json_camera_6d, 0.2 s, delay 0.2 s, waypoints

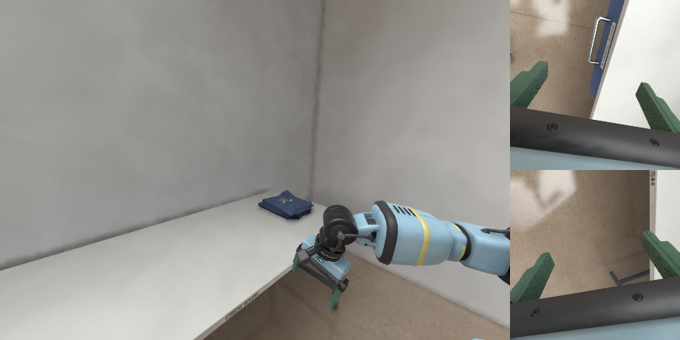R 161 316 489, -18 91 38, -64 -40 66, 109. L -487 337 19, -16 91 39, -63 -40 67, 110. Base. Head -40 12. Camera 1371, 0 -98 -20
{"right": {"position": [0.161, 0.316, 0.489], "rotation": [-0.750, 0.125, -0.649, -0.638, -0.397, 0.660], "gripper": 0.109}, "left": {"position": [-0.487, 0.337, 0.019], "rotation": [-0.759, 0.138, -0.636, -0.631, -0.399, 0.666], "gripper": 0.110}, "base": [0.000, 0.000, 0.000], "head": [-0.701, 0.202]}

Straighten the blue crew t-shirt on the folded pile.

{"right": {"position": [0.161, 0.317, 0.490], "rotation": [-0.750, 0.129, -0.648, -0.637, -0.401, 0.658], "gripper": 0.109}, "left": {"position": [-0.486, 0.336, 0.018], "rotation": [-0.759, 0.137, -0.636, -0.630, -0.399, 0.666], "gripper": 0.110}, "base": [0.026, -0.064, 0.000], "head": [-0.699, 0.203]}
